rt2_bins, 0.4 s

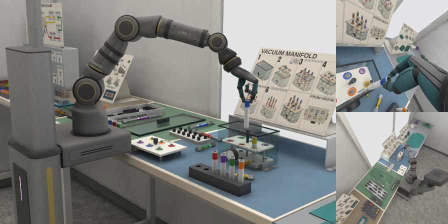R 422 -436 237, -1 -1 -100, 45 -89 1, 5, tips 13 26 104, 13 49 106, 6 38 53. Base. Camera -734 -1439 553, 61 76 -23, 78 -63 0

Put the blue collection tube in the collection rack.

0 168 146 97 129 129 100 255 128 128 128 128 128 128 128 128 128 128 128 128
